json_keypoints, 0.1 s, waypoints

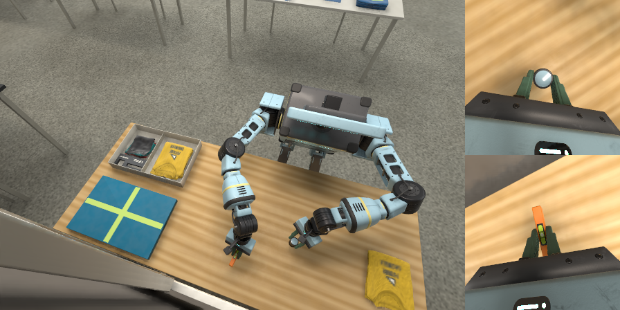R 740 -208 91, 37 -6 -93, -18 -98 -1, 15. L 609 18 81, 29 -30 -91, -71 -70 0, 35. Base. Camera 901 -150 1136, -51 -19 -84, -32 95 -2
{"right": {"points": [695.4, -200.7, 202.4, 742.8, -190.5, 91.3, 736.6, -225.2, 91.0]}, "left": {"points": [574.1, 53.2, 190.7, 589.3, -1.5, 81.5, 628.3, 36.8, 81.4]}, "base": [0.0, 0.0, 0.000]}

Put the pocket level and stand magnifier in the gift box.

{"right": {"points": [682.8, -195.5, 211.5, 728.0, -179.9, 100.4, 727.4, -209.4, 99.9]}, "left": {"points": [566.7, 71.3, 198.9, 583.1, 18.7, 89.5, 618.5, 52.6, 89.5]}, "base": [0.6, -0.3, 0.000]}
